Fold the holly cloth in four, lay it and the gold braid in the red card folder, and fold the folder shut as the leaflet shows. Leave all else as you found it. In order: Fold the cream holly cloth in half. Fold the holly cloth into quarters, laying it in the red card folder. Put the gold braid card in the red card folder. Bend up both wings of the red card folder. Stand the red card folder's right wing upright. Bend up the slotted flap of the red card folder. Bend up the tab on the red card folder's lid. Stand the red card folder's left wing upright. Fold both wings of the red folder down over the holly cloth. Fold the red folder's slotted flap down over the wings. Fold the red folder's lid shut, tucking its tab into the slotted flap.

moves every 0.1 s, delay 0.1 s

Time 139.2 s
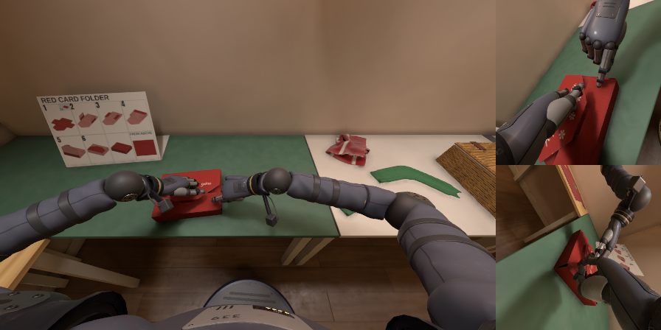C548 R486630328478589540403483485000t532578594i528610622m505541564r490537559l478538555e597591295 L446629322497600494450494414000t564404580i523419605m505416611r487422606l469432591e370576256

R500507500 L500508499m500500501
L500506499
L500504499m499500501
L499500499m500499502
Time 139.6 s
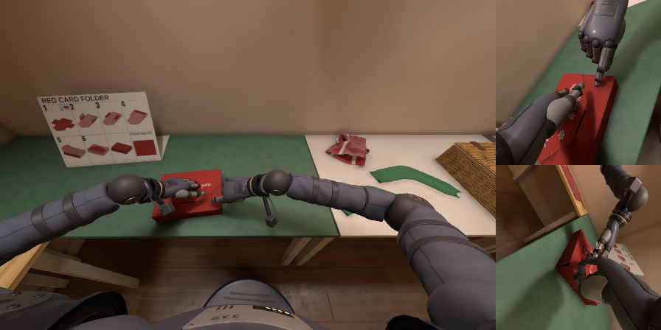C548 R486632329477589540403482485000t532578594i527611621m505541564r490537559l478538555e597592295 L446632322497600495450494414000t564404580i523419605m505417610r487422606l469432591e370577256

Ri502498501 L499494499m500499502
L499487501
Ri503497501 L499482504
L500487504m500500499
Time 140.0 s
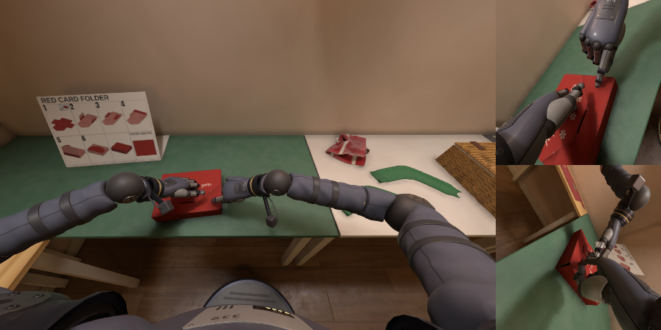C548 R486632329477589540403481485000t532578594i527611621m505541564r490537559l478538555e597592295 L446629321497600494450493414000t564404580i523419605m505416612r487422606l469432591e370576256

L500495502
Ri503497501
hold
Ri503496501
hold
R500499500 L497497500
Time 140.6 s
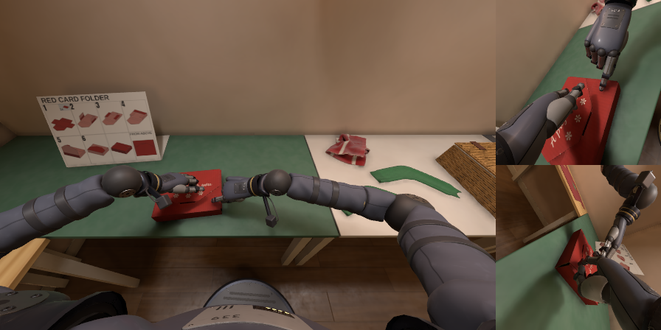C548 R486632329477589540403481485000t532578594i528611621m505541564r490537559l478538555e597592295 L446626322497600494450493414000t564404580i523419605m505416611r487422606l469432591e370576257

R501492500 L493492499
R504481500i502496502 L486486498
R508472501i499500501e509481506 L478481497
R513468502i498502500 L469478498
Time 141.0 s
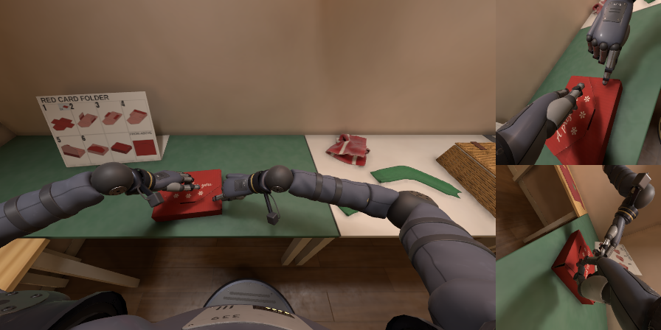C548 R487626329478589540403482485000t532578594i531607622m505541564r490537559l478538555e598590295 L442621321497600494450493414000t564404580i523419605m505416611r487422606l469432591e368570254

R518469504 L462478498
R523472505i499502499 L458480499
R527475506 L457482500e503441476
R529478507 L456484501
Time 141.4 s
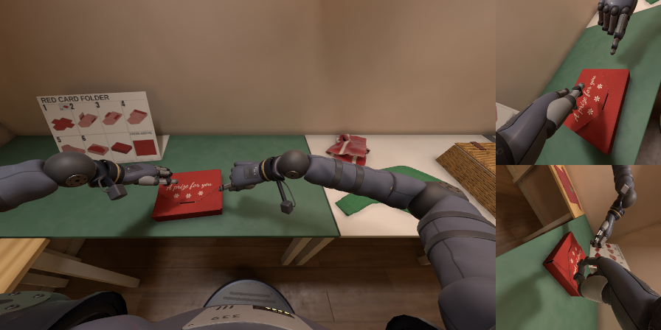C548 R496614331478589540403483485000t532578594i529609622m505541564r490537559l478538555e604580296 L426612321497600494449493414000t564404580i523419605m505416611r487422606l469432591e365544245

R530481508 L455485502
R527485507 L459488502
R523489506 L466491501
R516493504 L477494500
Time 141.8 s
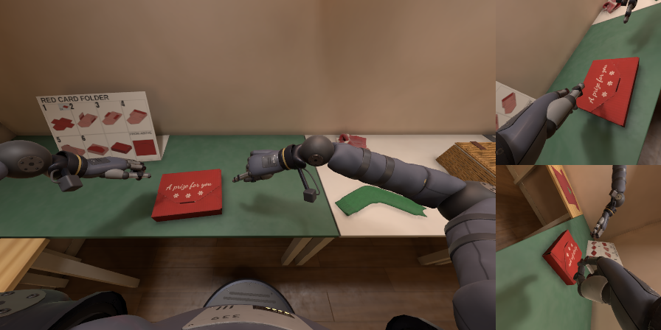C548 R508606334478589540403483485000t532578594i529610621m505541564r490537559l478538555e614574291 L408606321497600494450494414000t564404580i523419605m505416611r487422606l469432591e368528236

L490497500
hold
hold
hold
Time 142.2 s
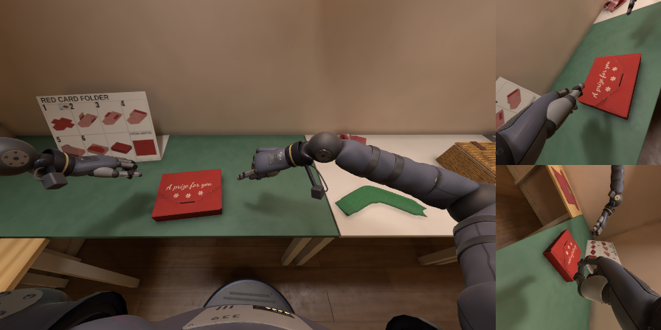C548 R510605334478589540403483485000t532578594i529610621m505541564r490537559l478538555e616572289 L403605321497600494450493414000t564404580i523419605m505416611r487422606l469432591e368527234

hold
hold
hold
hold
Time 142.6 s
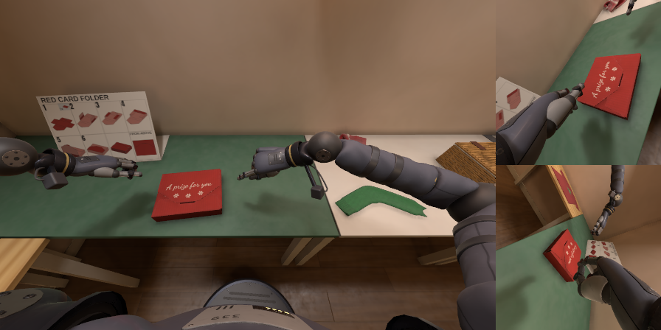C548 R510605335478589540403483485000t532578594i529610621m505541564r490537559l478538555e616572289 L403605321497600494450493414000t564404580i523419605m505416611r487422606l469432591e368527234

hold
hold
L500500500
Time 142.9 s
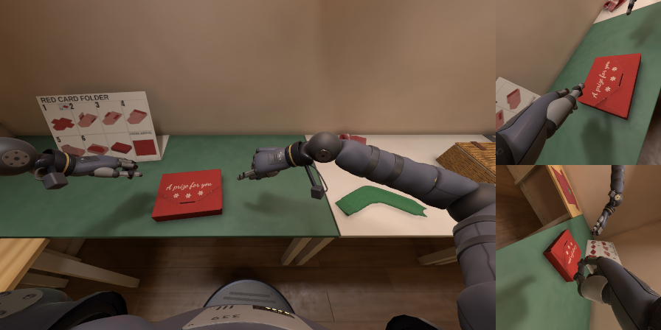C548 R510605334478589540403483485000t532578594i529610621m505541564r490537559l478538555e616572289 L403605321497600494450493414000t564404580i523419605m505416611r487422606l469432591e368527234

done
